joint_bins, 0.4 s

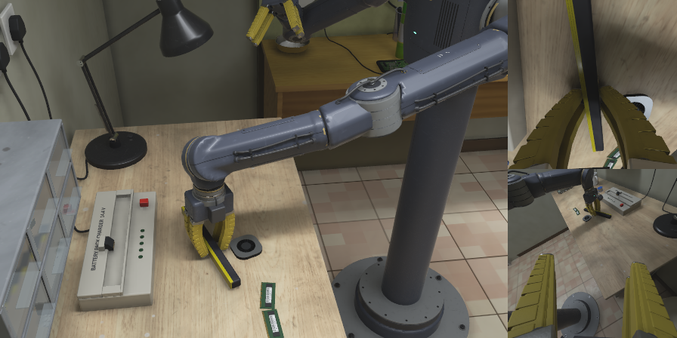R joints 21 49 6 142 -125 98 -4, 444 -236 264, 49 69 -54, 62 -71 -34, 110. L joints 81 7 -97 25 -114 91 -97, 815 191 10, 3 0 -100, -100 -4 -3, 23. Camera 1093 1008 860, -34 -73 -60, -90 43 0

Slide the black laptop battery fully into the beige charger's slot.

128 128 128 128 128 128 128 255 138 135 125 144 128 137 133 4
